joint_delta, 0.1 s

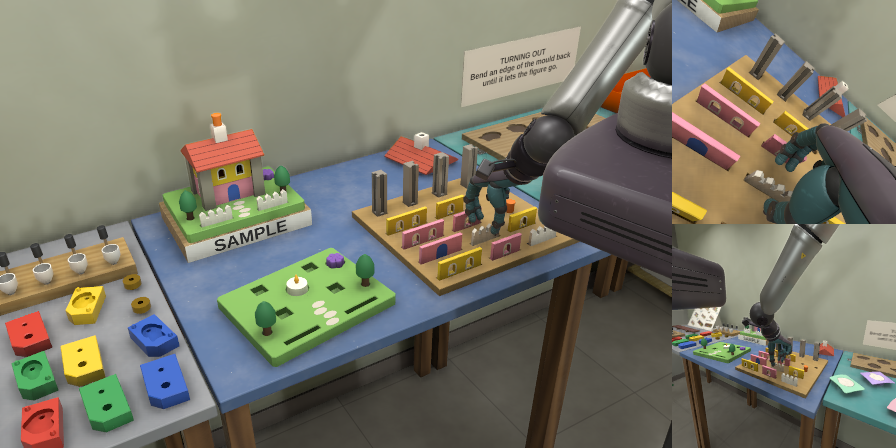R joints 64 80 32 124 6 -49 -55, 397 -126 41, 0 -1 -100, 96 -26 0, 40, tips 15 19 125, 24 74 126, 6 74 125, -10 40 66, -22 39 59. Torso joints 861. Base. Camera -181 748 671, 64 -56 -52, -67 -74 -4

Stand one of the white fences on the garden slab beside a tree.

R502524492483484497499500t500500500i500501500m500500500r500500500l501500499 B500500500
